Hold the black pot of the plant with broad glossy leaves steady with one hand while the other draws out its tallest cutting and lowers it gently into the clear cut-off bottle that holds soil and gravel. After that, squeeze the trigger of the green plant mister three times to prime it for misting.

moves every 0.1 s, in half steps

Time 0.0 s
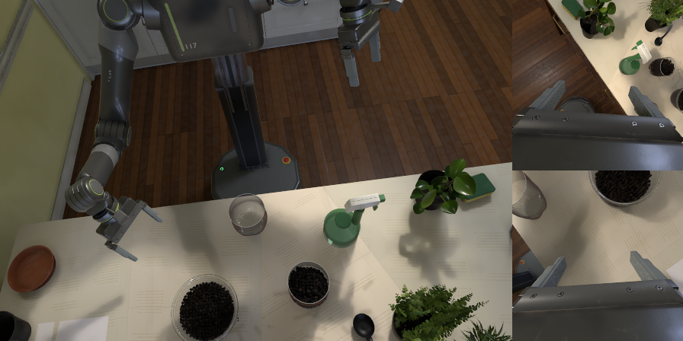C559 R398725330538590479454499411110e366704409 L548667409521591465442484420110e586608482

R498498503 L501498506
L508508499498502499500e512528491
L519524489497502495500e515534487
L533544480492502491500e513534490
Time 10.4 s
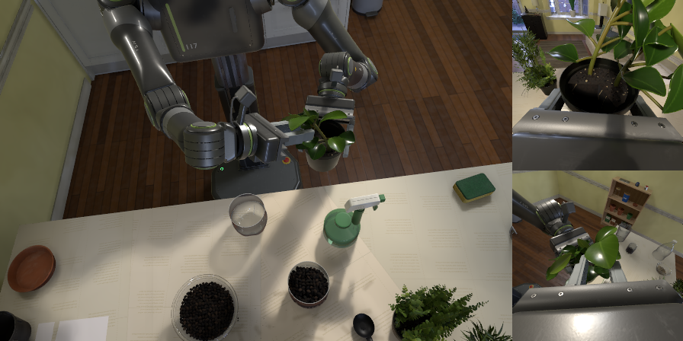C559 R508648355580544540555472421032e427657388 L517678360477531408403500524092e556712455

R525514520
R528514519
R528516519
R524514518
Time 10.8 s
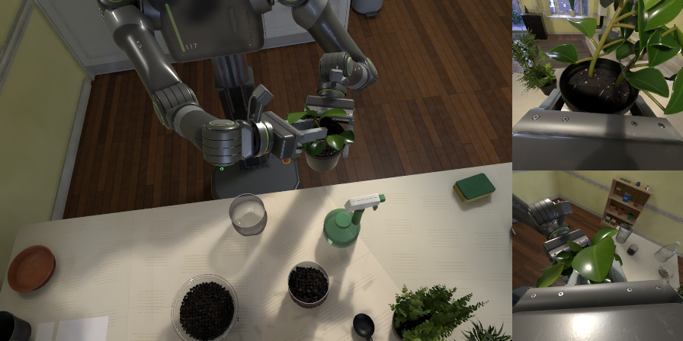C559 R515651358580544540555472421032e431659390 L517678360477531408403500524092e555713455

R513508513
hold
R495498503501500498500
R493498505501500498474
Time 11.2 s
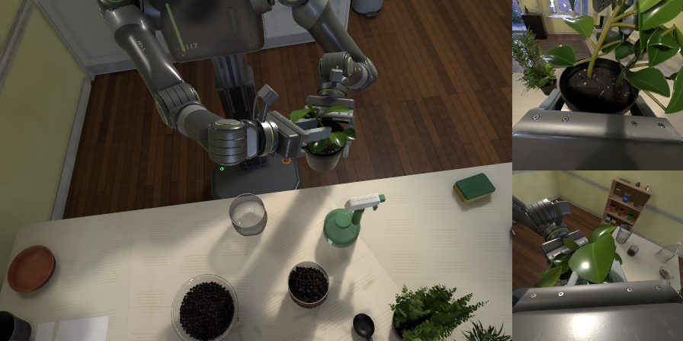C559 R516652359581543540555472421032e433660391 L517678360477531408403500524092e555713455

hold
R496498505
hold
hold
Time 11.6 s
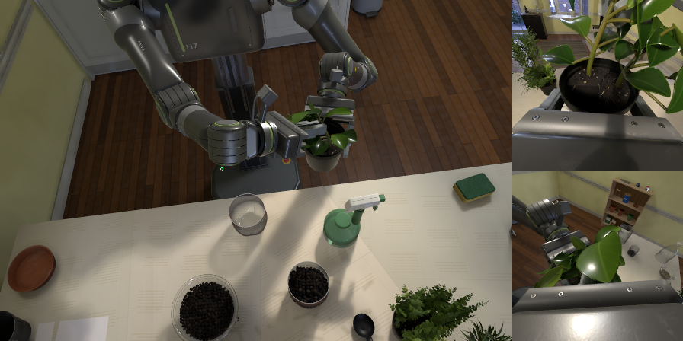C559 R516652359580543541555472421006e433660391 L517678359477531408403500524093e555712455

hold
hold
hold
R496494505
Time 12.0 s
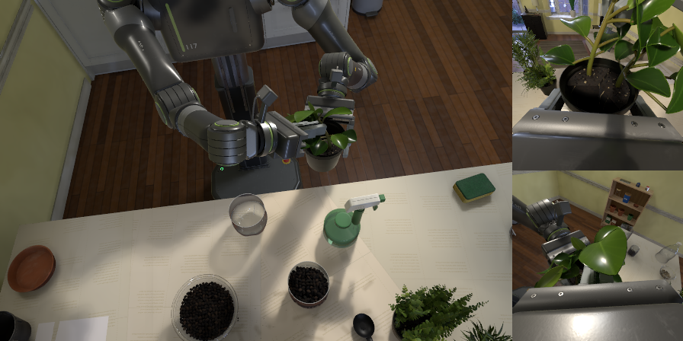C559 R516652359580543541555473421005e433660391 L517678359477531408403500524092e555713455

R498480506
R498464506
R496454505
R495446503
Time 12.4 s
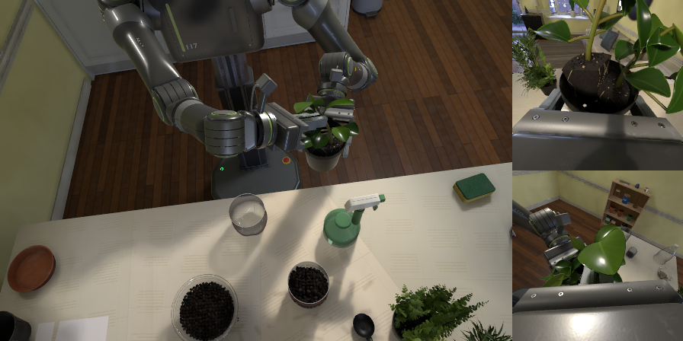C559 R516644359580544540555472421005e433655390 L517678360477531408403500524092e555713455

R496432505
R496418505
R498414499498506499500
R500420490498516499500
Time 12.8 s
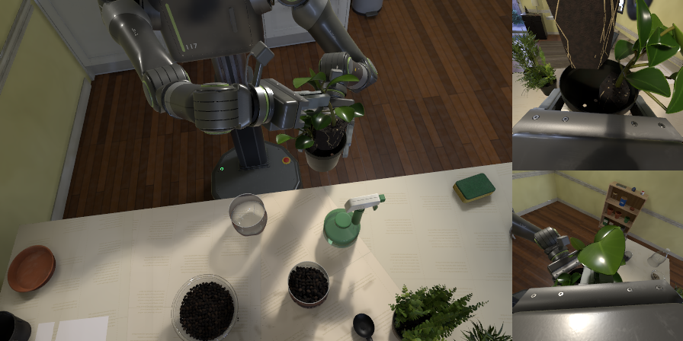C559 R516627358582544538552472419005e432642388 L517678359477531408403500524092e555713455

R505444474500530500500
R512468459501542498500
R514484453500548497500
R511490453498546499500
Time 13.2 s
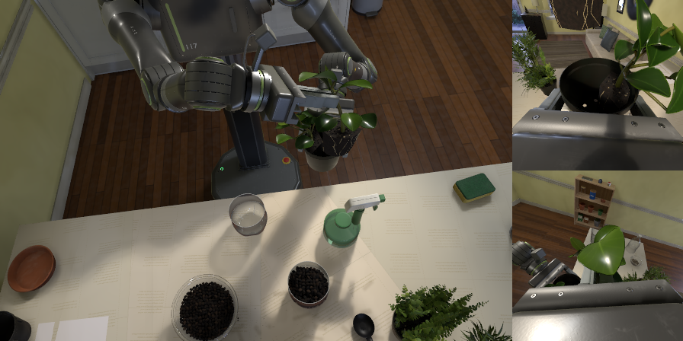C559 R519621348590543510524472407005e432640388 L517678359477531408403500524092e555713455

R508492463500538500500
R504492475501528498500
R500494490498516499500
hold
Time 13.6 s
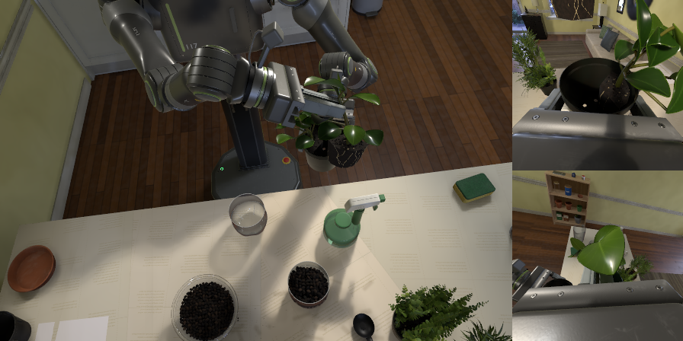C559 R521620343590543494507472404005e433642389 L517678360477531408403500524092e555713455

hold
hold
R489516494502504497500
R482534481505510497500
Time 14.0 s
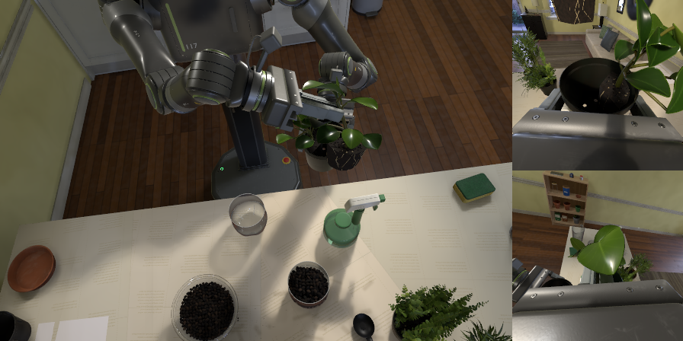C559 R520622341590542492505473404005e433644389 L517678360477531408403500524092e555713455

R473554469505514497500
R468566463505518497500
R466574459507520495500
R465574454506522492500
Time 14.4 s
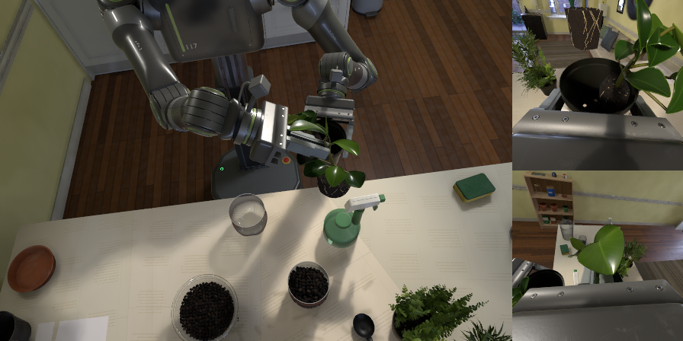C559 R514638332590540482490477403005e430658389 L517678359477531408403500524092e555713455

R463576453506524492500
R463576456506524492500
R462576458506522492500
R461578459506522492500
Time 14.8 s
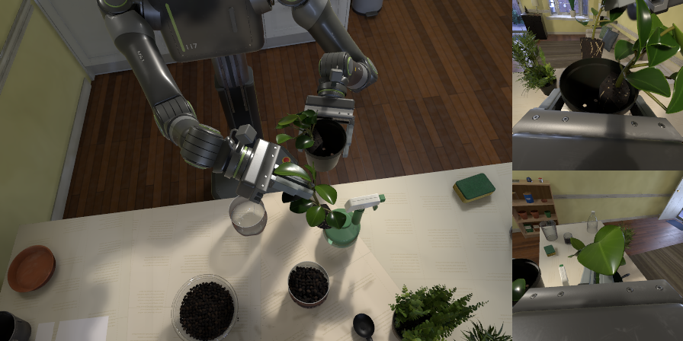C559 R506655321588536468472483405005e427673392 L517678360477531408403500524092e555712455

R461578459506524492500
R461578459505524491500
R461578459505524491500
R460578461505524491500
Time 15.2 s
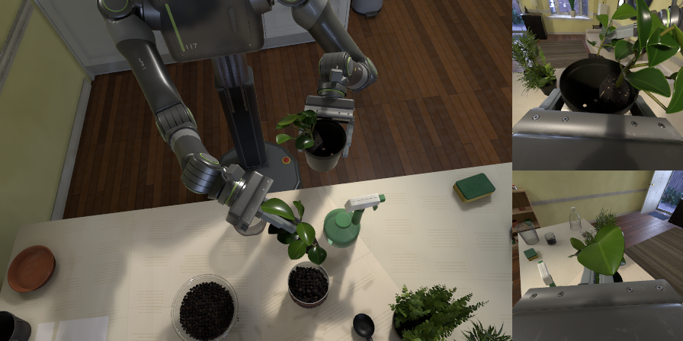C559 R498673311583532454454490412005e423684397 L517678360477531408403500524092e555712455

R458578460505524491500
R458576460503524490500
R462574468503522490500
R468570475503516492500
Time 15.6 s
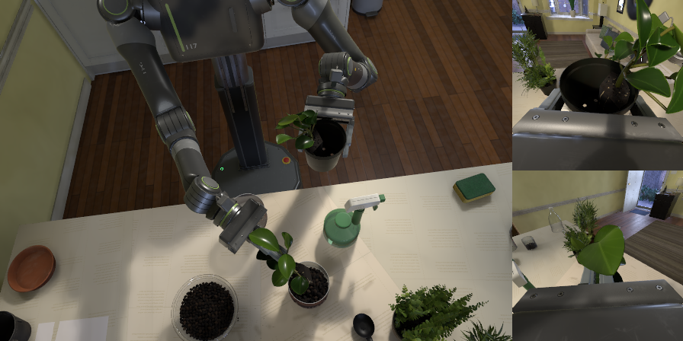C559 R490690302576527441440496420005e420692400 L517678359477531408403500524092e555712455

R481558488501510496500
R493544499
R498522506500500500500
hold
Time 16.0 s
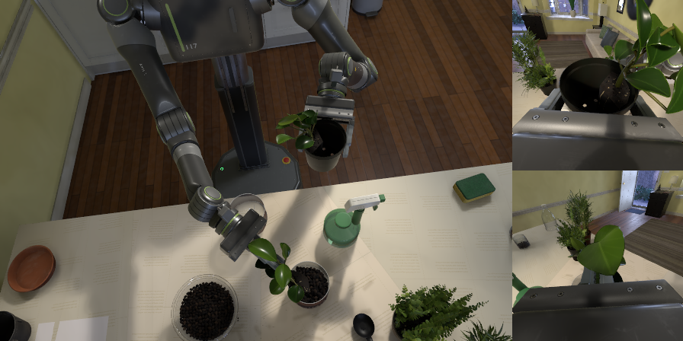C559 R489699301575527439437497422005e419694402 L517678360477531408403500524092e556712455

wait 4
R498496503
hold
hold
hold
R496510505
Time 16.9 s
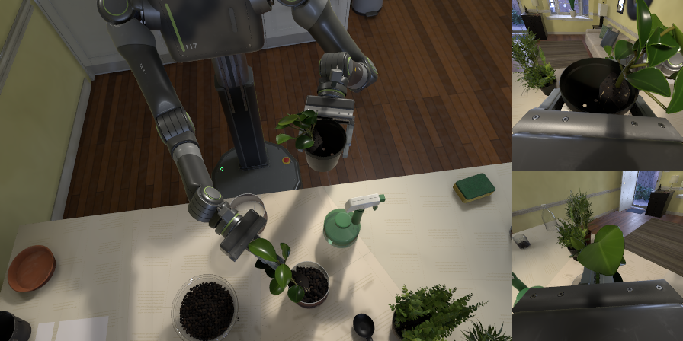C559 R489699301575527439438497422005e419694402 L517678359477531408403500524092e556712455

R496526505
R496530505498500499500
R496526505
R496524505
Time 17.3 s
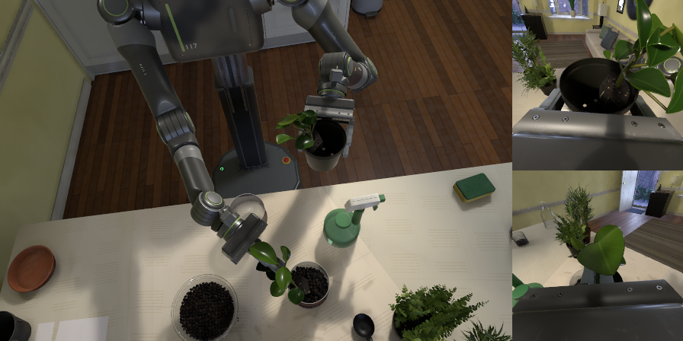C559 R489705301575526439438497422005e418695403 L517678359477531408403500524092e556712455

R496518505
R496510505
hold
hold
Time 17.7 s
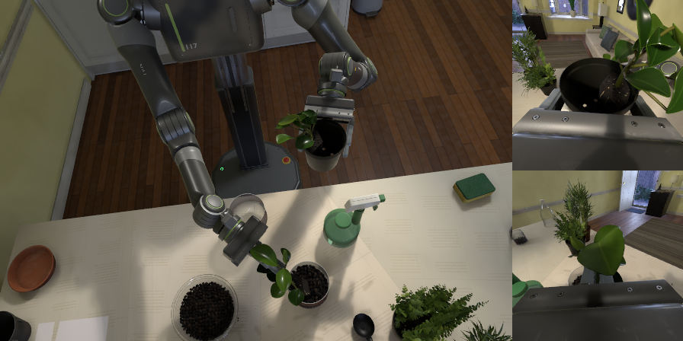C559 R489708301575526439438497422005e418696403 L517678360477531408403500524092e556712455

hold
hold
hold
hold
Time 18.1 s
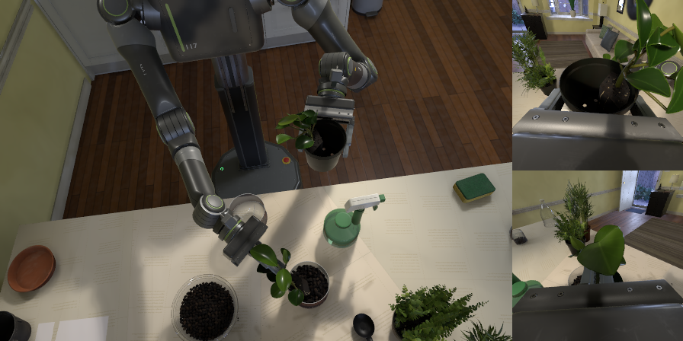C559 R489708301575526439438497422005e418695403 L517678360477531408403500524092e556712455

hold
hold
hold
hold
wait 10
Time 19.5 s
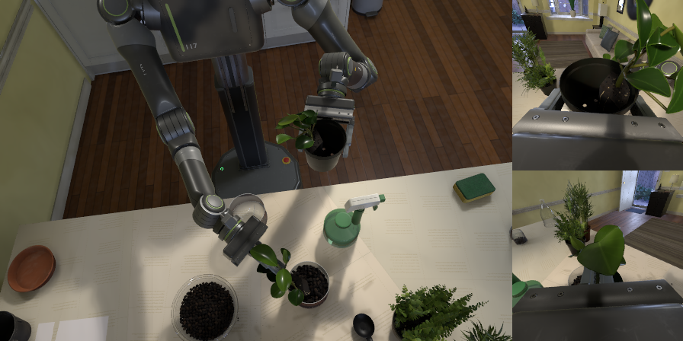C559 R489708301575526439438497422005e418695403 L517678360477531408403500524092e556712455

hold
hold
hold
hold
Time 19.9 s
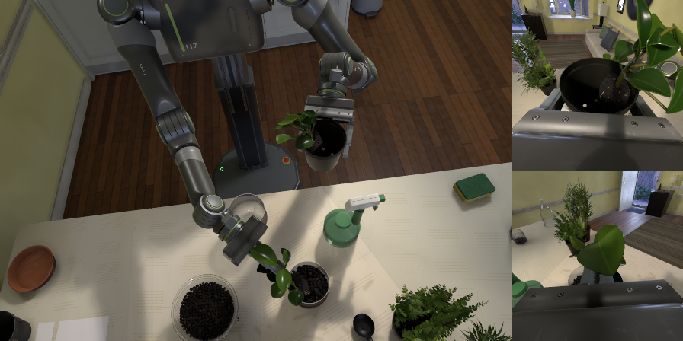C559 R489708301575526439438497422005e418695403 L517678360477531408403500524092e556712455

hold
hold
hold
hold
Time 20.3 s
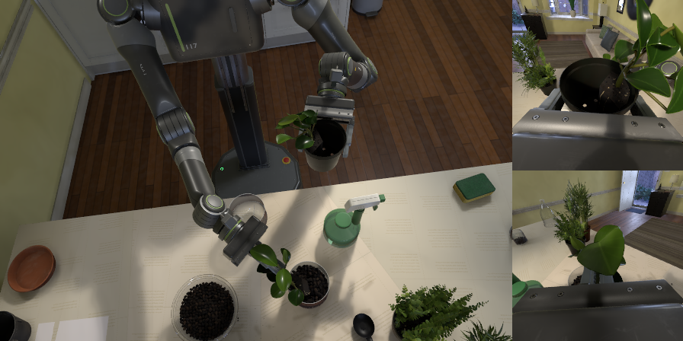C559 R489708301575526439438497422005e418695403 L517678360477531408403500524092e556712455

hold
hold
hold
hold
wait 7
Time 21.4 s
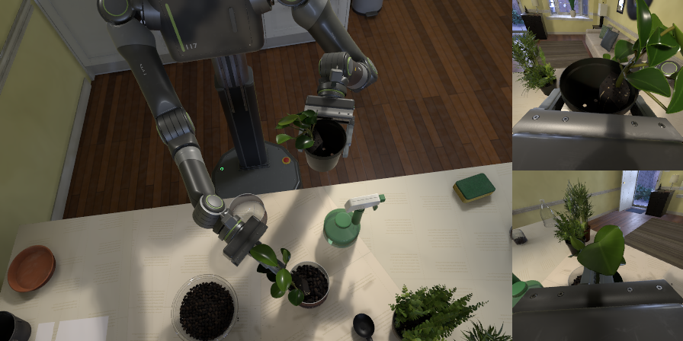C559 R489708301575526439438497422005e418695403 L517678360477531408403500524092e556712455

R498506503499502502500
R498514503
R498518506
R496520505
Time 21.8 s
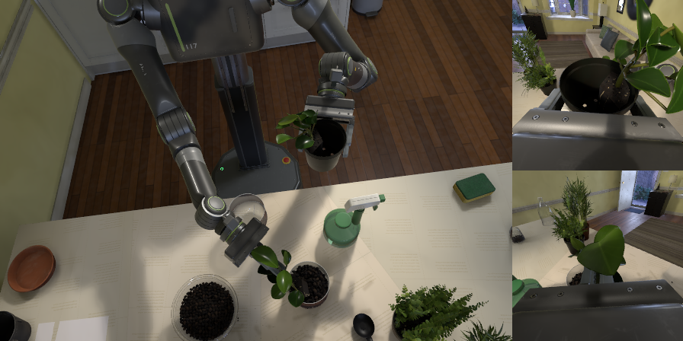C559 R489712301574526438437496423005e418696403 L517678360477531408403500524092e556712455

R496520505
R496516505
R496510505
hold
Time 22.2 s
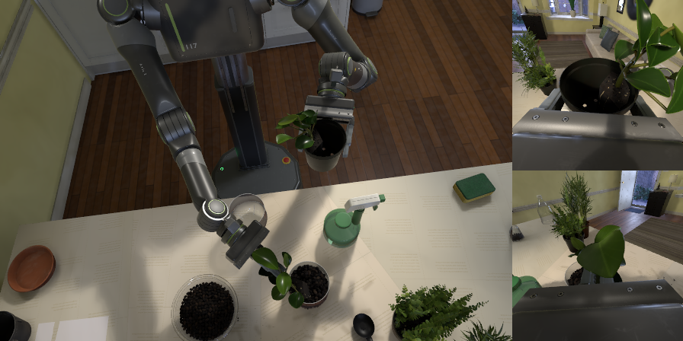C559 R489715301574526438437496423005e418695403 L517678360477531408403500524092e555712455

hold
R498498503
hold
hold
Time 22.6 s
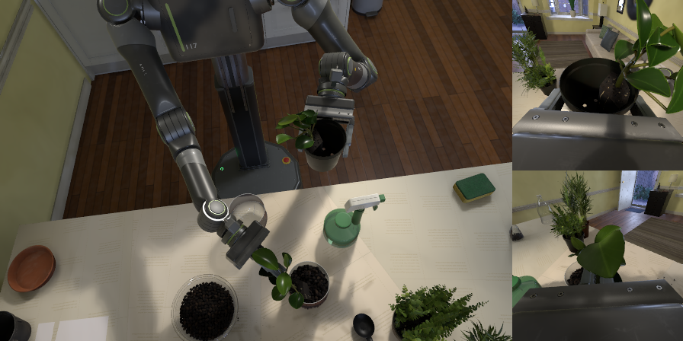C559 R489715301574526438437496423005e418695402 L517678360477531408403500524092e555712455

hold
hold
hold
hold
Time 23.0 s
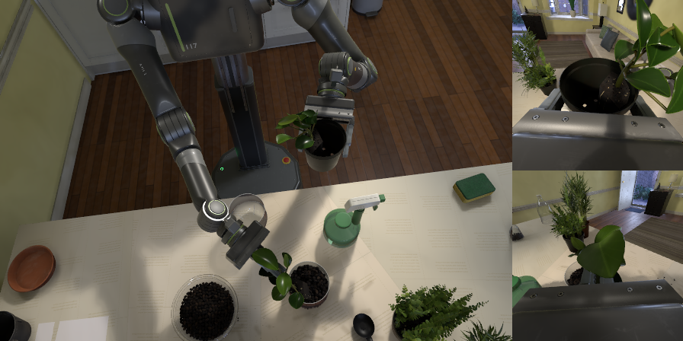C559 R489715301574526438437496422005e418695402 L517678360477531408403500524092e555712455

hold
hold
hold
hold
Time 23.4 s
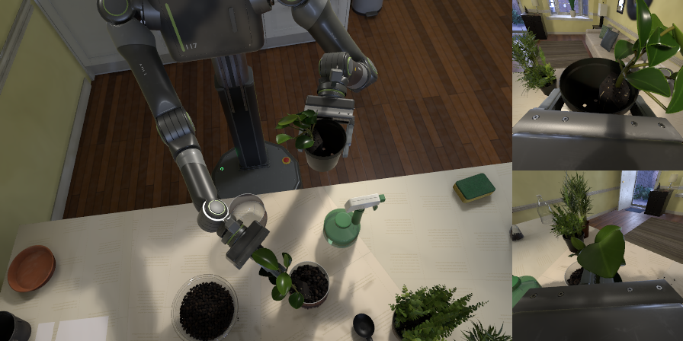C559 R489715301574526438437496422005e418695402 L517678360477531408403500524092e555712455

hold
hold
hold
hold
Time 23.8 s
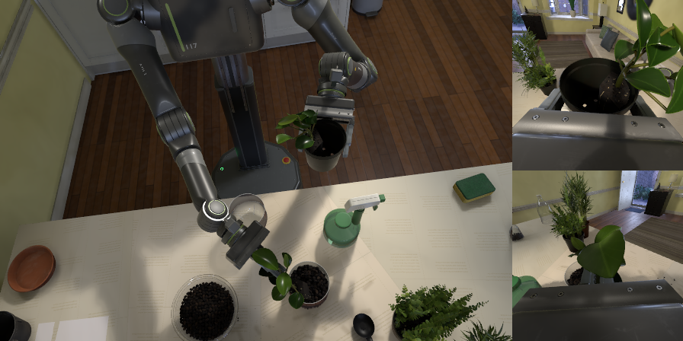C559 R489715301574526438437496422005e418695402 L517678360477531408403500524092e555712455

hold
hold
hold
hold
hold
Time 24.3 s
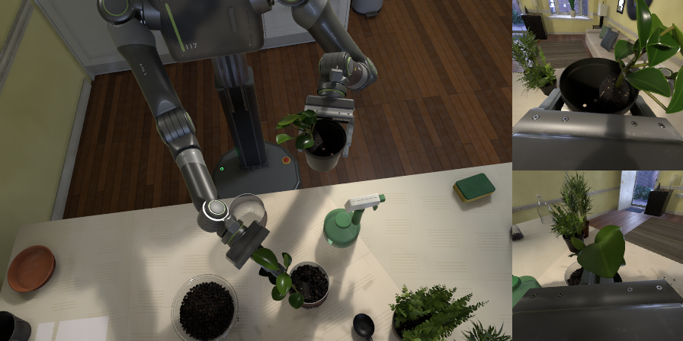C559 R489715301574526438437496422005e418695402 L517678360477531408403500524092e555712455

hold
hold
hold
hold
hold
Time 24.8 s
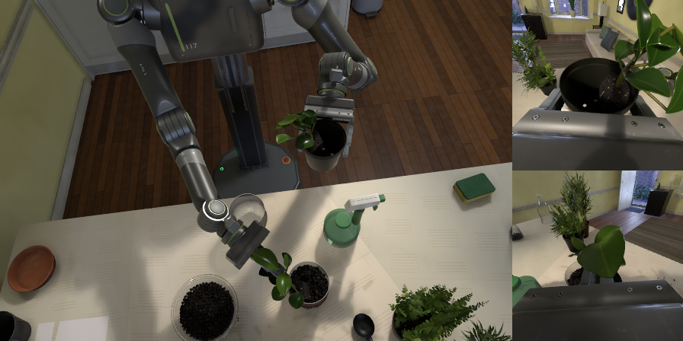C559 R489715301574526438437496423005e418695402 L517678360477531408403500524092e555712455

hold
hold
hold
hold
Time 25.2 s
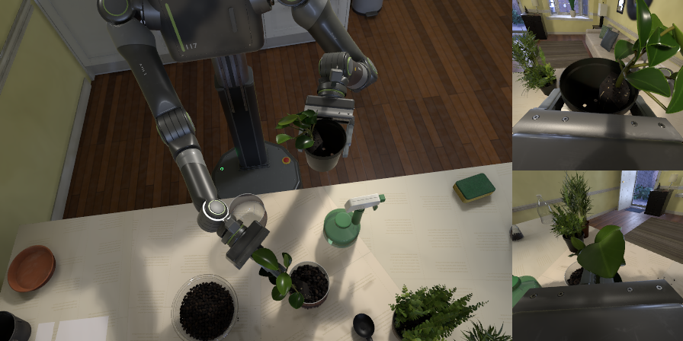C559 R489715301574526438437496423005e418695402 L517678360477531408403500524092e555712455

hold
hold
hold
hold
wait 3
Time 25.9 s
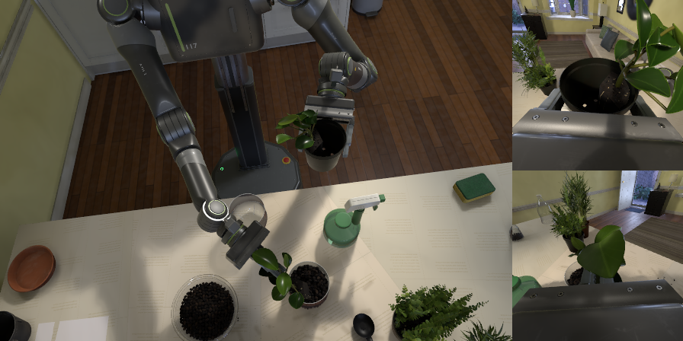C559 R489715301574526438437496423005e418695402 L517678360477531408403500524092e555712455

hold
hold
hold
hold
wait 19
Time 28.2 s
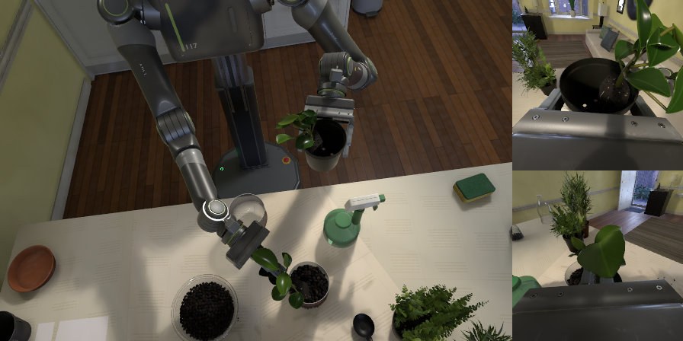C559 R489715301574527438437496423005e418695402 L517678360477531408403500524092e556712455

hold
hold
hold
hold
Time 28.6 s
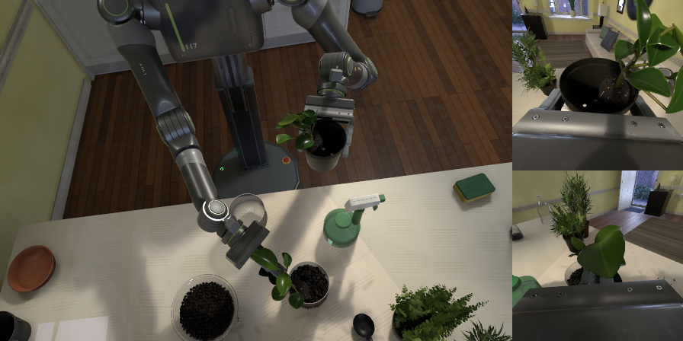C559 R489715301574527438437496423005e418695402 L517678360477531408403500524092e556712455

hold
hold
hold
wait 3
R496496505500500500521
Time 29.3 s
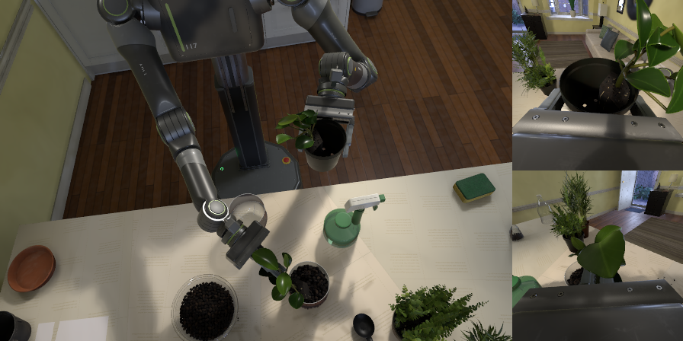C559 R489715301574527438437496423005e418695402 L517678360477531408403500524092e556712455

hold
hold
hold
hold
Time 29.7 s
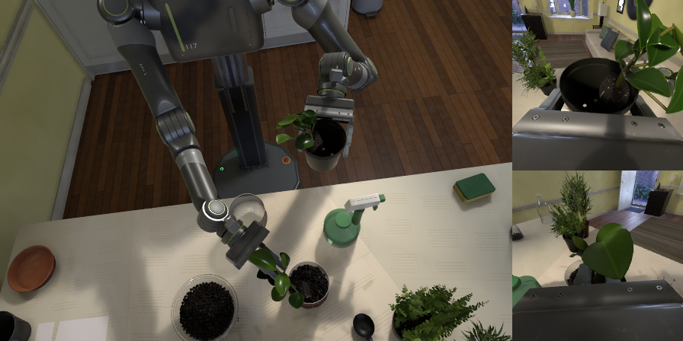C559 R489715301574527438437496422026e418695402 L517678360477531408403500524092e556712455

hold
hold
L512506504500496500500
L532518505500488500500
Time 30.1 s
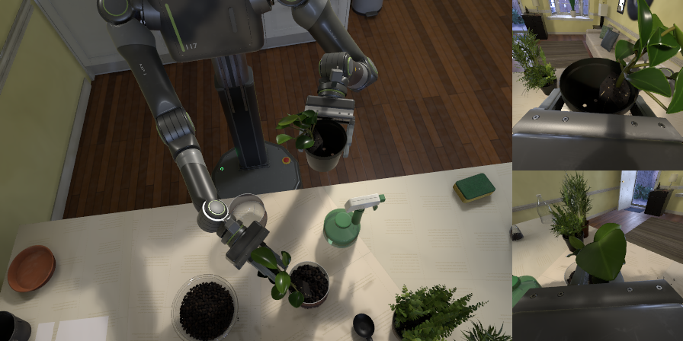C559 R489716301574527438437496423026e418695402 L518679360478531407403500523092e556712456

R498496506 L555532508500480500500
L574544509500472500500
R488492516 L584548510498470499500
R472488526 L588550511498468499500
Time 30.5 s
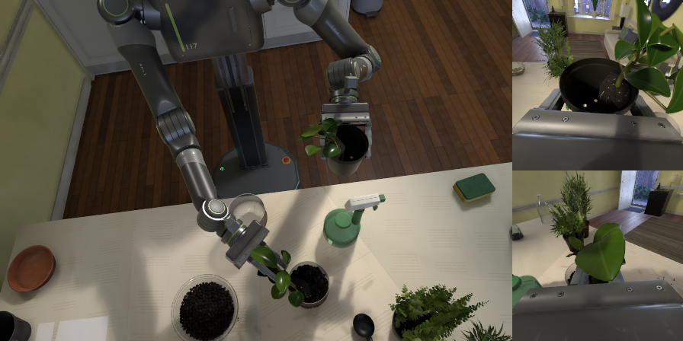C559 R488715302574527438437496422026e418697404 L534688361496531405400500504092e561712468

R460484535 L587550512500468500500
R452480539500500500500 L589548513500468500500
R450478542 L590548515500468500500
R451474543 L590550515502468501500
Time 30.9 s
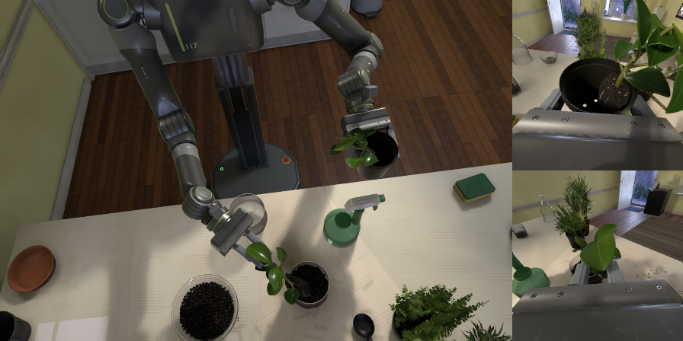C559 R479711309574527438437496423026e414707412 L554699363519531407402500480092e564710479

R448466543 L591552513500466500500
R444458545500500500540 L589552513498466499500
R448462543500500500540 L584556513500468500500
R460470535500500500540 L581558510500468500500
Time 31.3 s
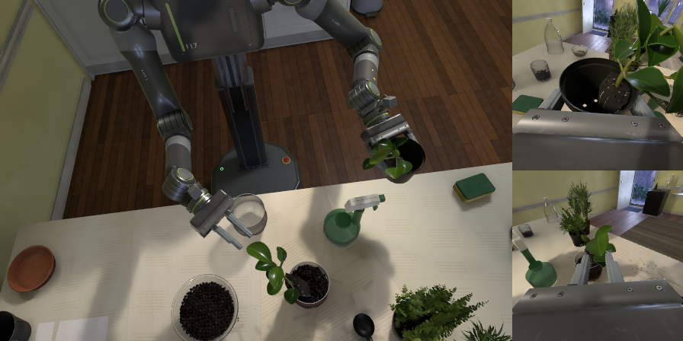C559 R468704319574527438437496423030e409714420 L574712365541531414410500457092e563710483

R476480522498498499540 L579562506498468499500
R491492508498498499540 L574568502498468499500
R497498500500500500540 L571572497500466500500
R499498502500500500538 L569572496500466500500
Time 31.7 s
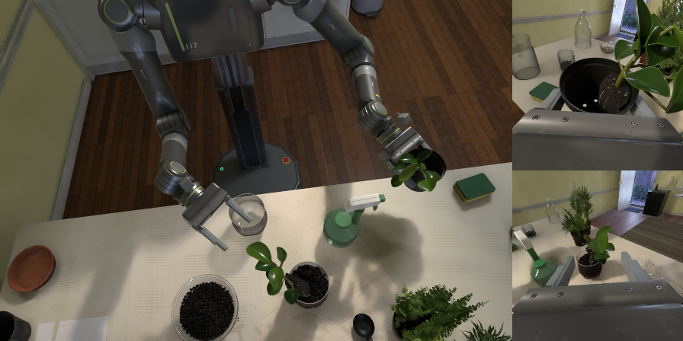C559 R465702321574527438437496423086e408715421 L592727366561531427423500436092e557715479

L564568496500468500500
L556566496500470500500
R498496503 L538556497500478500500
L520546498500486500500
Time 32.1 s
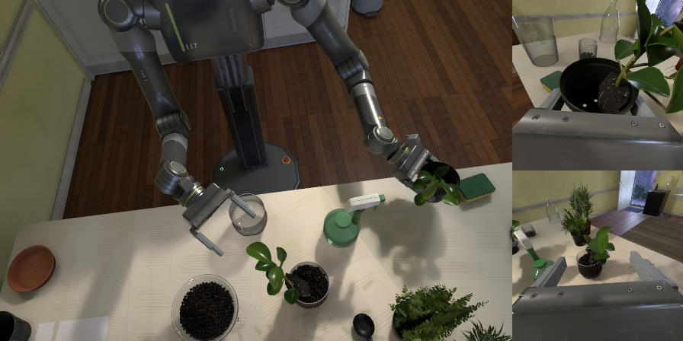C559 R465702321574527438437496422110e408715421 L604742365575531441438500422092e552718470

L507536501
L499532502
L498530503
L498530503
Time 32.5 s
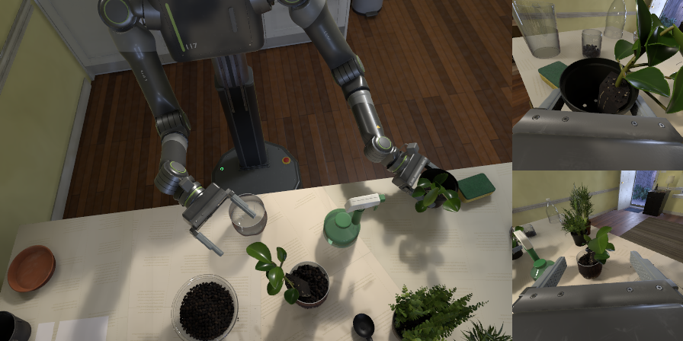C559 R465702321574527438437496422110e408715421 L606751364576531443440500420092e548720467

L497520500
hold
hold
L498500503
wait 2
R497500500
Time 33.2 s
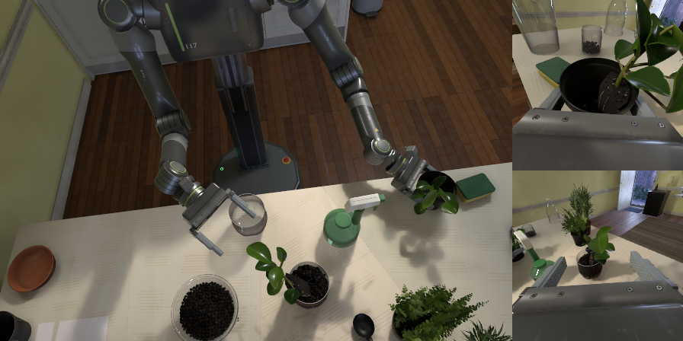C559 R465702321574527438437496422110e408715421 L606753364576530443440500420092e547720466

hold
hold
R499498502 L498500503502500501518
hold
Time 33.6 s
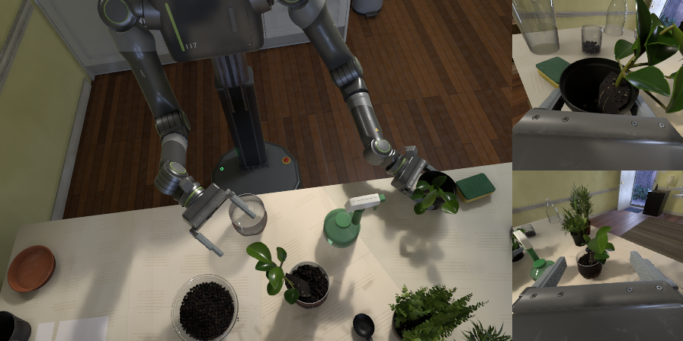C559 R465702321574527438437496422110e408715421 L606753364576531443440500420092e548720466

hold
hold
hold
hold
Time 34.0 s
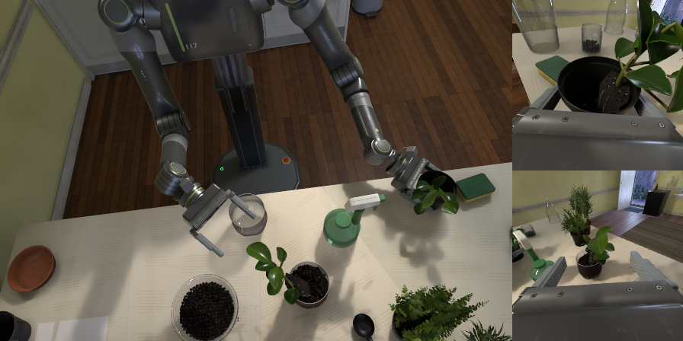C559 R465702321574527438437496422110e408715421 L606754364576531443440501420110e548720466

hold
L485494513
L463494527
L449494539
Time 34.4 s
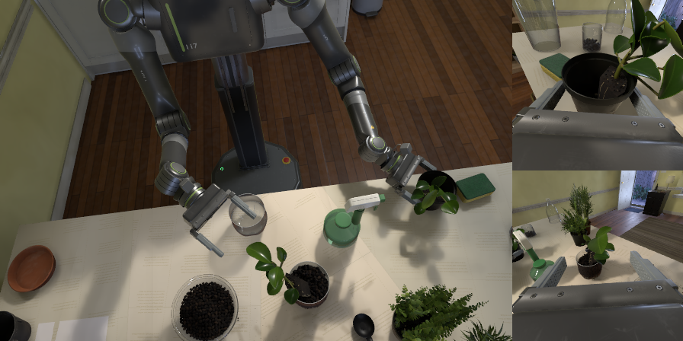C559 R465702321574527438437496422110e408715421 L601753368576531443440501420110e546721469

L440492544498500499476
L434492545
L431490543500504500500
L425476518500518500500
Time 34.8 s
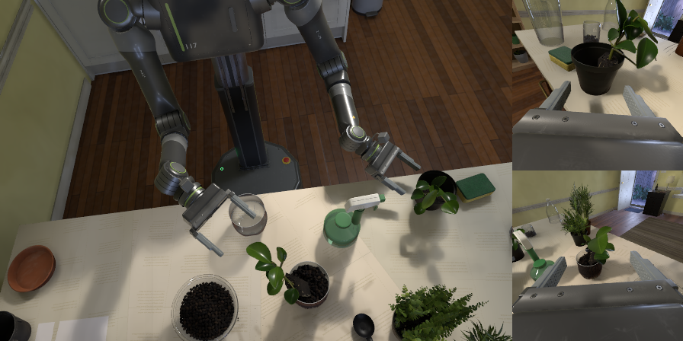C559 R465702321574527438437496422110e408715421 L586751377574531441438501422086e538725481

L417460483497534500500
L413448462496542499500
L411446458497544498500
L411446458497544498500
